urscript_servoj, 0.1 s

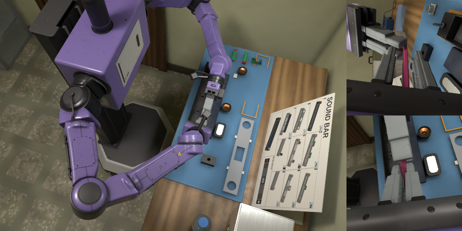R joints 101 64 64 122 111 44 -65, 424 -91 152, 2 72 -69, 100 -3 0, 11. L joints 50 44 107 110 110 36 -164, 427 -54 149, 0 -96 -29, 0 29 -96, 30. Torso joints 703. Base. Camera 486 -544 1160, -16 40 -90, 95 31 -2
servoj([1.7666, 1.1129, 1.1086, 2.1210, 1.9449, 0.7713, -1.1374]) # right
rq_move(226) # right
servoj([0.8727, 0.7719, 1.8626, 1.9222, 1.9198, 0.6333, -2.8606]) # left
rq_move(173) # left
set_torso([0.703])
set_base([0.000, 0.000, 0.0000])

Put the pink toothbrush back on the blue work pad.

servoj([1.7671, 1.1126, 1.1085, 2.1216, 1.9443, 0.7709, -1.1362]) # right
rq_move(255) # right
servoj([0.8642, 0.8033, 1.8787, 1.9398, 1.9357, 0.6495, -2.8808]) # left
set_base([0.000, 0.000, -0.0002])
